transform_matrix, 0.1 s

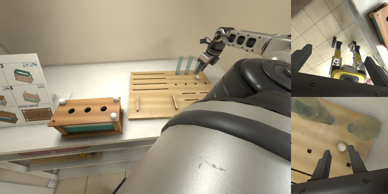R 219 -695 934, 19 -4 -98, -23 -97 0, 36. L 365 171 1254, 0 0 -100, 0 -100 0, 110. Base. Head -49 48. Camera 91 -60 1330, 44 -51 -74, -76 -65 0
right matrix: 0.954 -0.234 0.187 0.219 -0.230 -0.972 -0.043 -0.695 0.192 -0.002 -0.981 0.934; gripper: 0.036
left matrix: 1.000 0.002 0.001 0.365 0.002 -1.000 -0.001 0.171 0.001 0.001 -1.000 1.254; gripper: 0.110
base: 0.000 0.000 0.000
head: -0.858 0.840

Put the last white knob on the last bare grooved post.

right matrix: 0.953 -0.239 0.185 0.218 -0.234 -0.971 -0.049 -0.698 0.192 0.003 -0.981 0.932
left matrix: 1.000 0.002 0.000 0.365 0.002 -1.000 -0.001 0.171 0.000 0.001 -1.000 1.254
